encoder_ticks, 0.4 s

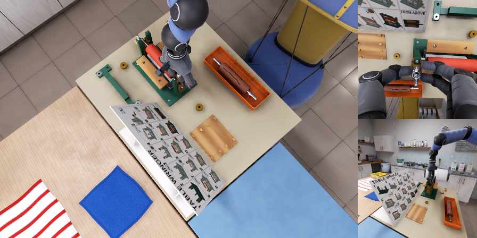R joints 127 36 -128 104 -69 25 -106, 772 -257 173, 0 0 -100, -19 -98 0, 18, tips 0 -23 159, 15 17 160, -15 18 160. Torso joints 641. Base. Camera 1065 19 1107, -18 -18 -97, -63 77 -3
3490,2457,590,3227,1262,2328,837,18,0,-23,159,15,17,160,-15,18,160,641,0,0,2048

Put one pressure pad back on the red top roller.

3482,2458,590,3229,1267,2319,839,3,0,-15,155,15,10,157,-15,12,157,641,0,0,2048
